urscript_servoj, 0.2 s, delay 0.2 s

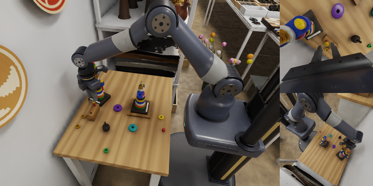R joints -5 55 59 0 66 -55, 635 56 108, 0 0 -100, -87 50 0, 31. Torso joints 471. Base. Camera 310 577 677, 12 -72 -68, -98 -19 2
servoj([-0.0948, 0.9685, 1.0257, 0.0020, 1.1469, -0.9541])
rq_move(184)
set_torso([0.471])
set_base([0.000, 0.000, 0.0000])

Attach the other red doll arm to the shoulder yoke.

servoj([-0.0959, 1.0034, 1.0365, 0.0018, 1.1009, -0.9529])
